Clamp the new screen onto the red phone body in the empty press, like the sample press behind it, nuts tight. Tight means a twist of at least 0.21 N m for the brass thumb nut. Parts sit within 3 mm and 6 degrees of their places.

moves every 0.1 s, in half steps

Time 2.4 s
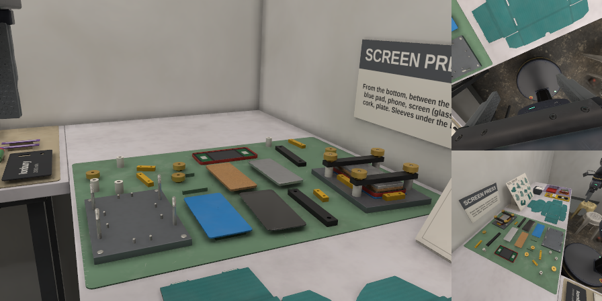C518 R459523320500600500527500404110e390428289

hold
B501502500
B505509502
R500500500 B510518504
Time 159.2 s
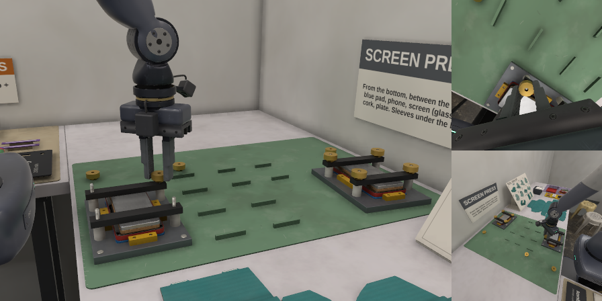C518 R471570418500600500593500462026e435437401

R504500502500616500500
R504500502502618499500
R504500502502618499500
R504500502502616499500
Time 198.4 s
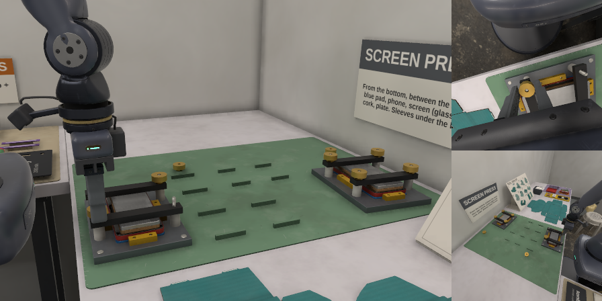C518 R454571384500600500457500590034e427432384

R500500500500392500500
R500500500500382500500
R499500498500382500500
R499498498500384500500
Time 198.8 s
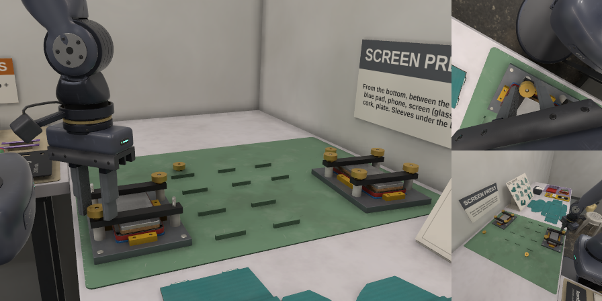C518 R454571384500600500404500526034e427432384

R500498500500384500500
R500500500500386500500
R500500500498384501500
R499500498499384498500
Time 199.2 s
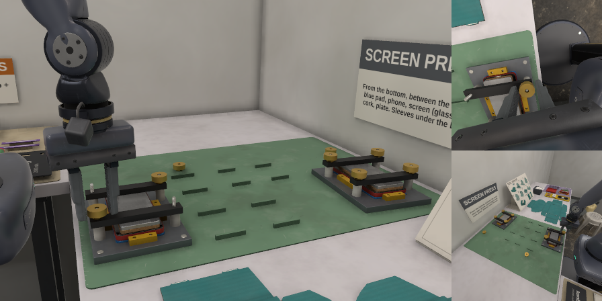C518 R454571384500600500419500442034e427432384

R500500500500384500500
R500500500500384500500
R500500500500386500500
R499500498500386500500
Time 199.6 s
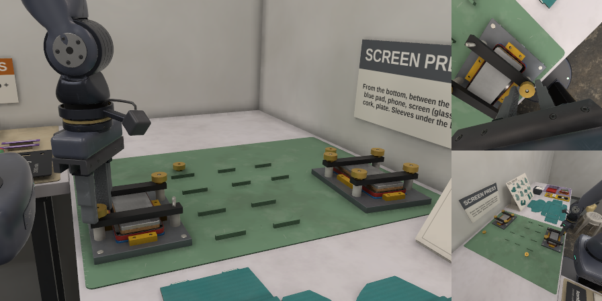C518 R454571384500600500494500400034e427432384

R500500497500384500500
R502500499500382500500
R500498500499386498500
R500498500499382498500
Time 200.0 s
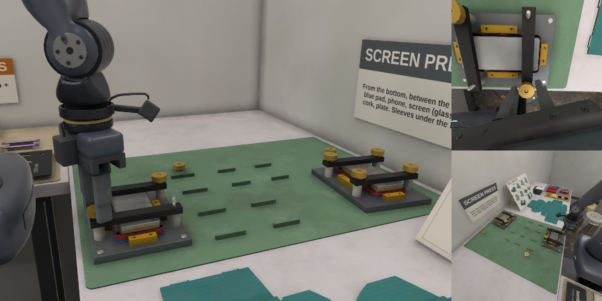C518 R454571384500600500573500432034e427432384

R499500498498384501500
R499500498498384501500
R500500500500386500500
R500500500500382500500
